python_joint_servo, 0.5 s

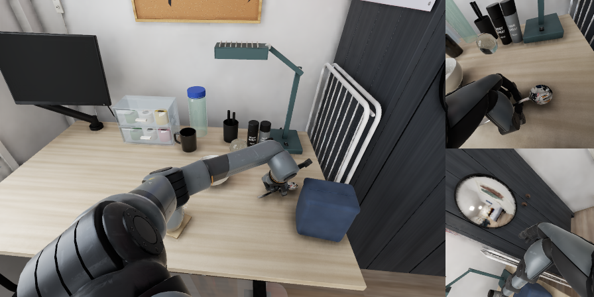R joints 20 48 -10 120 -131 41 -71, 578 -63 371, 37 93 -7, 89 -38 -24, 96, tips 17 -13 122, 29 106 124, 6 107 125, -18 107 121. L joints 29 49 -25 72 -148 73 -84, 635 362 11, 20 -30 -93, -26 -94 24, 0, tips 18 -40 107, 24 -51 108, 6 -44 69, -13 -40 61. Torso joints 620. Camera 106 67 651, 51 61 -60, 77 -64 0
right.servo_j([0.352, 0.843, -0.176, 2.101, -2.290, 0.723, -1.232])
right.gripper.move(0.096)
right.move_thumb(0.017, -0.013, 0.122)
right.move_index(0.029, 0.106, 0.124)
right.move_middle(0.006, 0.107, 0.125)
right.move_ring(-0.018, 0.107, 0.121)
left.servo_j([0.506, 0.847, -0.433, 1.265, -2.589, 1.278, -1.465])
left.gripper.move(0.000)
left.move_thumb(0.018, -0.040, 0.107)
left.move_index(0.024, -0.051, 0.108)
left.move_middle(0.006, -0.044, 0.069)
left.move_ring(-0.013, -0.040, 0.061)
torso.move(0.620)

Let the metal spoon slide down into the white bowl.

left.servo_j([0.518, 0.889, -0.420, 1.322, -2.554, 1.336, -1.464])
left.move_thumb(0.018, -0.042, 0.107)
left.move_index(0.024, -0.048, 0.107)
left.move_middle(0.006, -0.045, 0.064)
left.move_ring(-0.013, -0.041, 0.057)
